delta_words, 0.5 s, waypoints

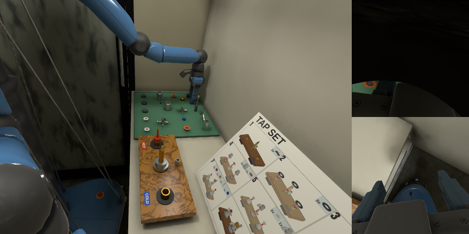R -90 379 42, 19 97 -16, -66 0 -75, 94. L 152 450 917, 0 100 0, 21 0 -98, 40. Base. Camera 511, 6 56 83, 99 -11 0

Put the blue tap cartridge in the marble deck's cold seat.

R right 0 L down 26 ccw 1 close 22 B500500500
